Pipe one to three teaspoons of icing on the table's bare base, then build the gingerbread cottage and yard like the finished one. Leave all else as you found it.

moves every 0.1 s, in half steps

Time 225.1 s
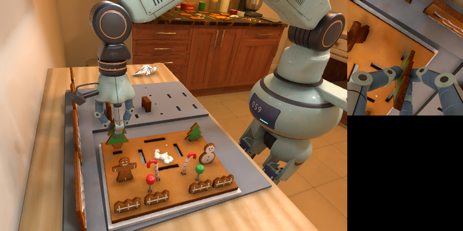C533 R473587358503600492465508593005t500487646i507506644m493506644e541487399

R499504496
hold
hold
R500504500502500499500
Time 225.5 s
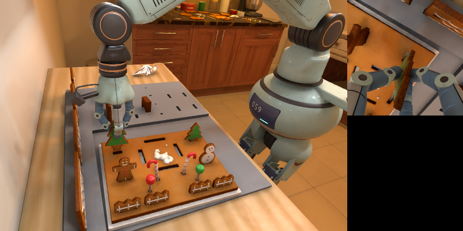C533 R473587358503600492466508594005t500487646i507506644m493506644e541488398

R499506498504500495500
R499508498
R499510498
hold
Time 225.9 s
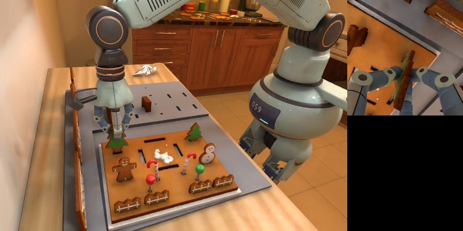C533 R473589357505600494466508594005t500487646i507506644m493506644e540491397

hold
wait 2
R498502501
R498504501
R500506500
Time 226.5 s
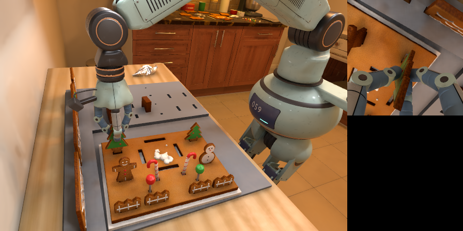C533 R472590357505600494466508594005t500487646i507506644m493506644e540491397

R500508500
R500510500
R500510500
R500510500
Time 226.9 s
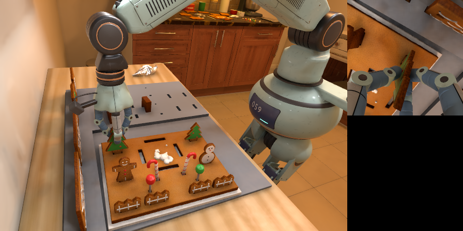C533 R472592357505600494466508594005t500487646i507506644m493506644e540492397

R500508500
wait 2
Rt500506497i496496497m504496497
Rt500502499i499499499m501499499
Rt500499500i501501500m499501500
Rt500497500i503502500m497502500
Rt500495500i505502500m495502500
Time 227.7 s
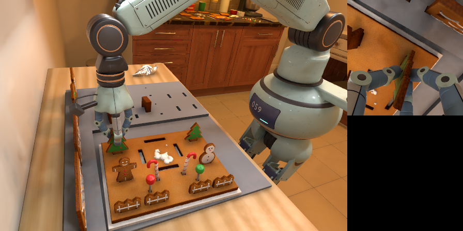C533 R472593357505600494466508594008t500485646i508507644m492507644e540493397

Rt500486500i515507502m485507502
hold
Rt500491500i512505502m488505502
hold
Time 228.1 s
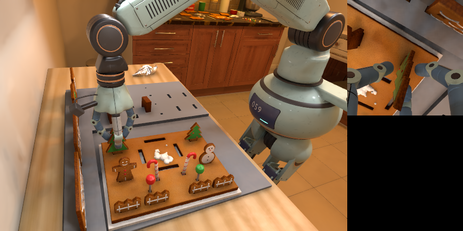C533 R472593357505600494466508594037t500472646i521514645m479513645e540493397

Rt500500501i503501501m497501501
hold
R500498500
R500494500
R501478502500498500500
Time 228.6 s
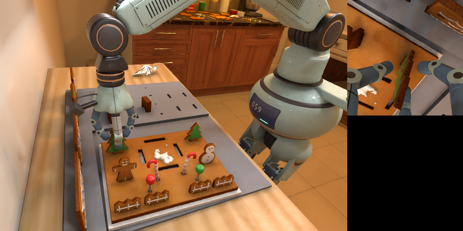C533 R472592357505600494466508594041t500472647i524514646m476514646e540492397

R503458505500494500500
R513440515498482504500
R525430529496468505500
R537424545493452507500
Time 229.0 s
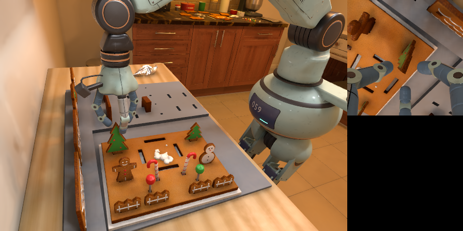C533 R475580361503600493453508588041t500472647i524514646m476514646e544481400

R544428555492440510500
R541436561493432512500
R530450566495428511500
R508472569498426508500
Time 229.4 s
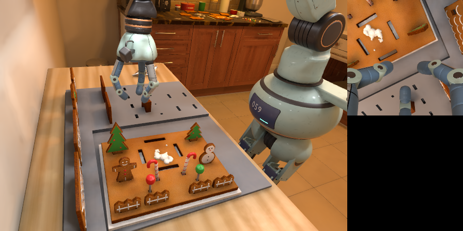C533 R483566374500599487416507554041t500472647i524514646m476514646e555462410

R482492570500426507500
R452516569499430503500
R431534569501432502500
R419548562503440501500
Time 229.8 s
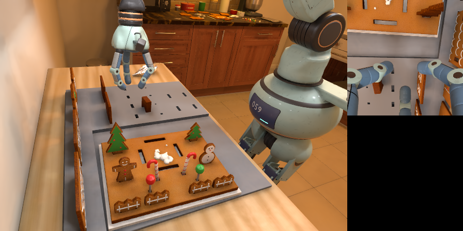C533 R474568389503599487400503504041t500472647i524514646m476514646e548467417

R417552556503448498500
R424552549503454501500
R434550542502462503500
R454544529503474508500
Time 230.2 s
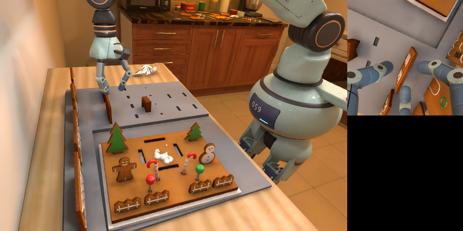C533 R460578399507599490404504472041t500472647i524514646m476514646e534487420

R474538515504484509500
R489520505503494508500
hold
hold
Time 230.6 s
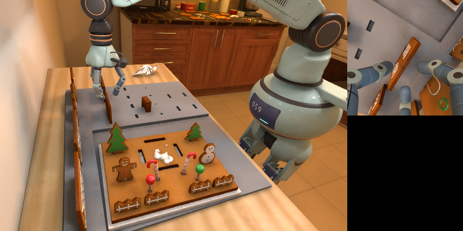C533 R454585402503600492407500462041t500472647i524514646m476514646e533491421

hold
R500518500t500507499i495497500m505497500
R500532500t500513499i490494500m510494500
R500534500t500513500i490494500m510494500
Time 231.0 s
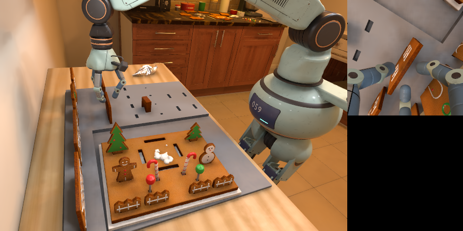C533 R454589402503600492407500462032t500478646i521512647m479512647e532493420

R500526500t500510500i490494500m510494500
R500514500t500503499i495497498m505497498
Rt500502500i497498500m504498500
Rt500505498i495497497m505497497
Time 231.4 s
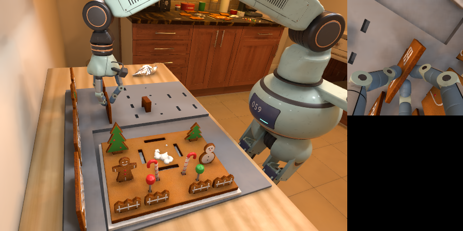C533 R454592402503600492407500462014t500485646i513508646m487508646e531495420

R500500500t500510496i489493494m511493494
Rt500515492i483489489m517489489
Ri486490491m514490491
Ri491491494m509491494
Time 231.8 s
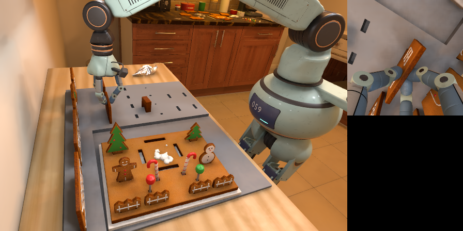C533 R454592402503600492407500462005t500487646i507506644m493506644e531495420

Rt500513494i493492495m507492495
Rm506492495
Rt500512494i494492495
R500496500t500511494i495492496m504492496
R502478499500496500500t500511495i497492497m503492497
R508458497501488502500t500510495
R527456487501464504500i494494496m506495496
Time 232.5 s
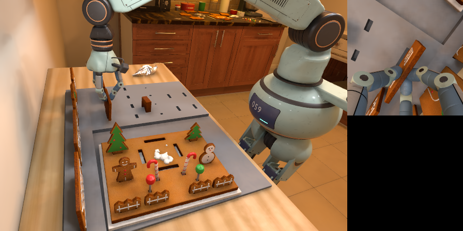C533 R455587402503600493409500459005t500487647i507506644m493506644e533491420

R548466475500440507500t500509495i494495496
R557478471501426509500t500509496i495496497m505496497
R560488471504422509500m504495497
R557494471504422509500
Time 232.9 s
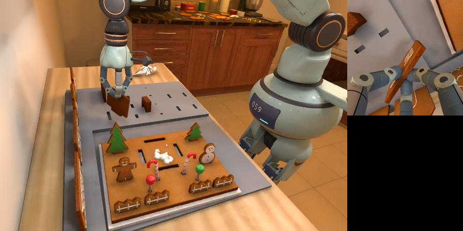C533 R466582396499600494441495419005t500487647i507506644m493506644e541477417

R556496469504422507500
R554496469504422507500t500508496i496495497
R550498466506422506500i497495497m503496497
R544498465506422506500i497496498m503496498
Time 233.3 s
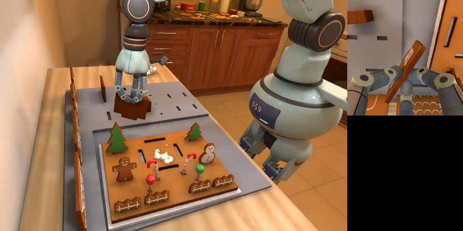C533 R478581390496600496498496400005t500487647i507506644m493506644e548468413

R537498463508424504500
R534496460509424503500i496495497m504495497
R529498457509422503500
R525498454508422502500
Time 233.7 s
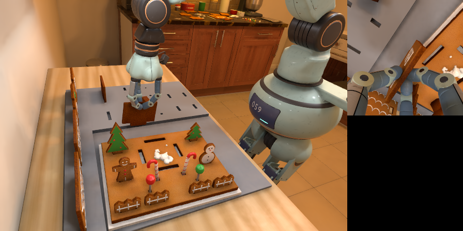C533 R485581382494600499547502412006t500487647i507507644m493507644e553465408

R521498452510424500500
R512498451512424499500
R509500448512422499500
R506500445511422498500
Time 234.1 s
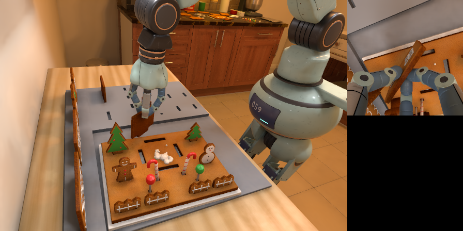C533 R489581370493600504591508460005t500487647i507507644m493506644e555466402

R506500445511422498500
R505504446511424498500
R504508449509426499500
R504516459504442499500
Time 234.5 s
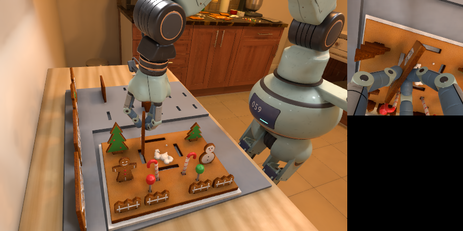C533 R490582358491599507598507518005t500487647i507507644m493506644e555470395

R502520474498462501500
R501514487497480502500
hold
hold
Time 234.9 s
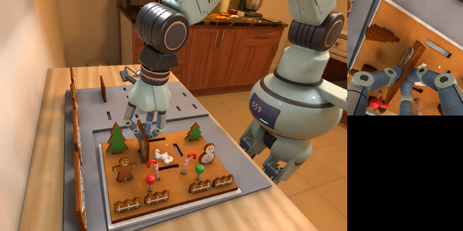C533 R491584355490599504593508536005t500487647i507507644m493506644e555471394

hold
R498502501
R498506501499500503500
R500508500
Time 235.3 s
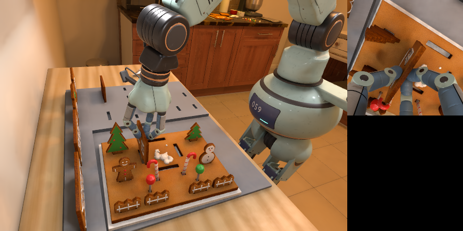C533 R490585355488599504593509536005t500487647i507507644m493506644e555471394

R502508499
R500506500
hold
hold
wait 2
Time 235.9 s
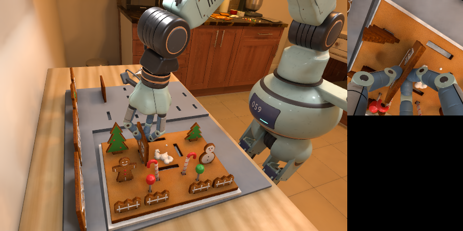C533 R490586355488599504593510535005t500487647i507507644m493506644e555472393

hold
R500502500
R501506502
R501510502
R500510500
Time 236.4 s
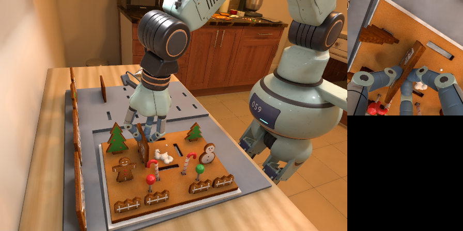C533 R491588355488599504593510535005t500487647i507507644m493506644e554472393

R500510500
R500510500
R500508500
R500502500500498500500
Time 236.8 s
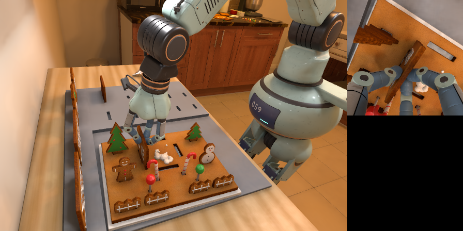C533 R490590355488599504593509536005t500487647i507506644m493506644e554474393

R500500500
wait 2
Rt500504498i498497499m502498499
Rt500501500i499500500m501500500
Rt500498500i502501500m498501500
Rt500496500i504502500m496502500
Rt500489500i511505501m489505501
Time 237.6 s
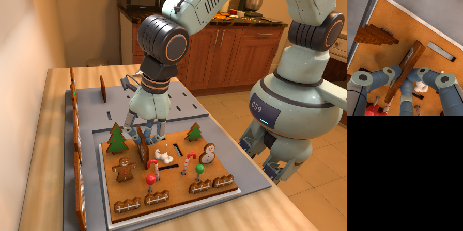C533 R491590355488599504593509536009t500484647i508508644m492508644e554473393

Rt500484499i517508502m483508502
Rt500489500i513506502m487506502
Ri509503501
Rm497501501
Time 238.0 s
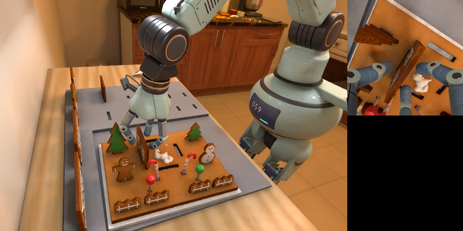C533 R491590355488599504593509536039t500471647i523514646m477514646e554473393

Rm498500501
hold
Rm499500500
R498486501500502500500
R496464505500506500500
